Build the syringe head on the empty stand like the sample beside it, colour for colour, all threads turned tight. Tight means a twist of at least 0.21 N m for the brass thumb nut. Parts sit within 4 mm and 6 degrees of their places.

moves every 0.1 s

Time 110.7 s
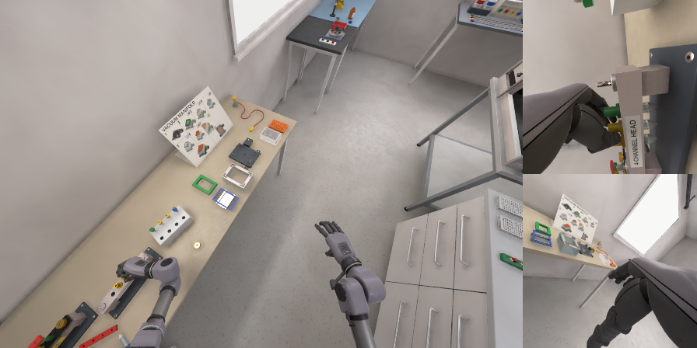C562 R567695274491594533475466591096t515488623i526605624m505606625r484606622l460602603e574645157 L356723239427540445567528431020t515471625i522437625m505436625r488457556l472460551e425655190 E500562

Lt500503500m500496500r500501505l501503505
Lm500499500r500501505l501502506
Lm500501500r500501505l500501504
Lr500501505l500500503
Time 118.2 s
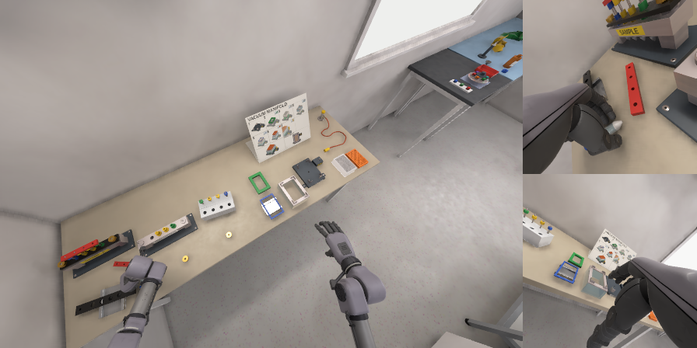C562 R565691275491594533475466591096t515488623i526605624m505606625r484606622l460602603e571641158 L360739239503600493592500539027t515474625i522432626m505432625r489460566l473462559e412648189 E500562

Lt500494500i499506500m500505500
Lt500494500i499506500m500505500
Lt500494500i499506500m500505500
Lt499495500i499506500m500505500
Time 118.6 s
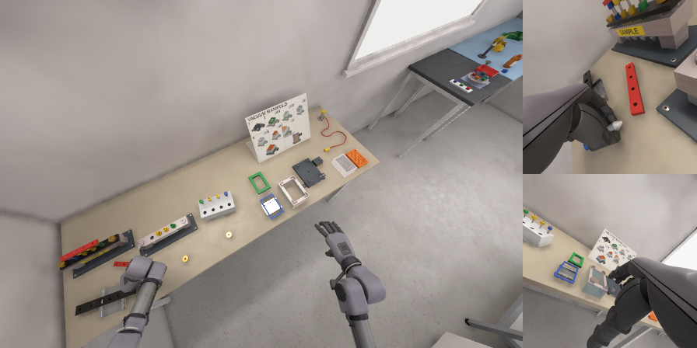C562 R565691275491594533475466591096t515488623i526605624m505606625r484606622l460602603e571641158 L360739239503600493592500539014t515467625i522439626m505438625r489460566l473462559e412648189 E500562

Lt500499500m500505500
Lt500496499i500503499m500501500
Lt501489496i500504498m500502498r500500499l500500499
Lt502483494i500506497m500504497r500500497l500500497
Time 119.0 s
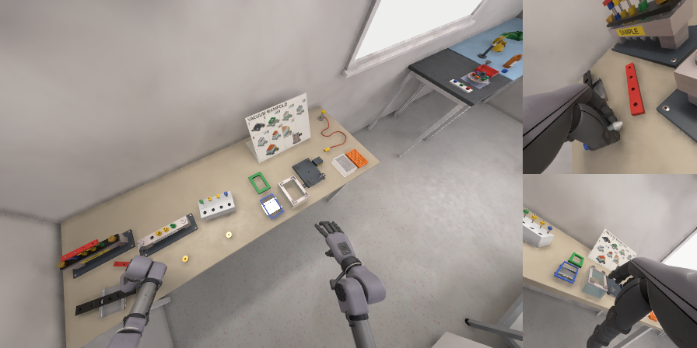C562 R565691275491594533475466591096t515488623i526605624m505606625r484606622l460602603e571641158 L360739239503600493592500539012t515466625i522440626m505439625r489460565l473462559e412647189 E500562

Lt502483494i499508497m500506497
L500499500t502486495i499509497r500500497
L500497500m500507497r500500497l500500498
L500492500l500500498
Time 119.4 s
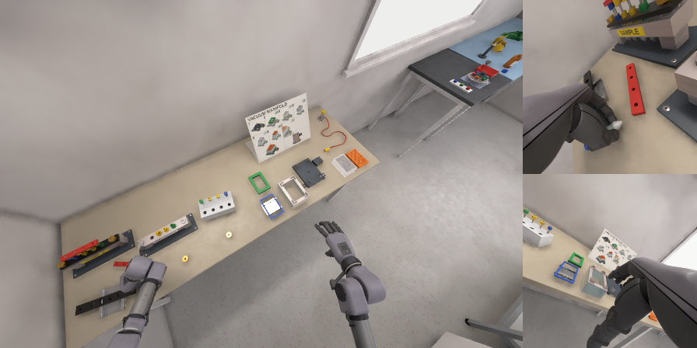C562 R565691275491594533475466591096t515488623i526605624m505606625r484606622l460602603e571641158 L360738239503600493592500539011t515465624i522440626m505440625r489460561l473462555e412647188 E500562

L500486500r500500497l500500498
L500484500l500499498
L500485500r500499497l500499498
L500490500
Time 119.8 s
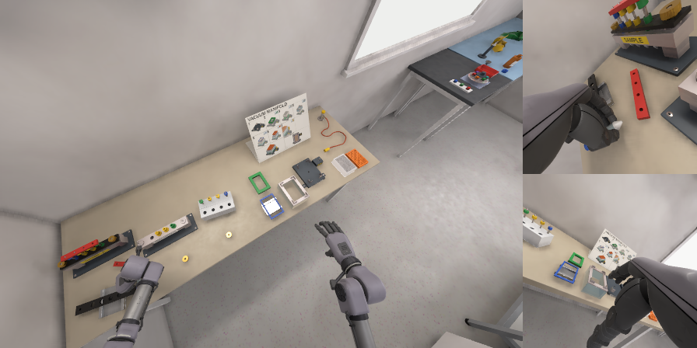C562 R565691275491594533475466591096t515488623i526605624m505606625r484606622l460602603e571641158 L360732239503600493592500539011t515465624i522440626m505440625r488459558l473461553e409645184 E500562

Lt502486496r500499498l500499498
L500499500
hold
Lr500499499l500499499
hold
L501500501
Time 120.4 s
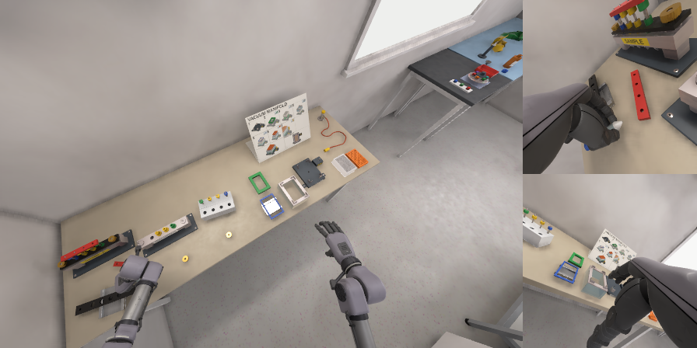C562 R565691275491594533475466591096t515488623i526605624m505606625r484606622l460602603e571641158 L360732239503600493592500539011t515466624i522440626m505440625r488458556l472460551e409645184 E500562

L505501503
L511502506
L521503512500499500500
L528503517
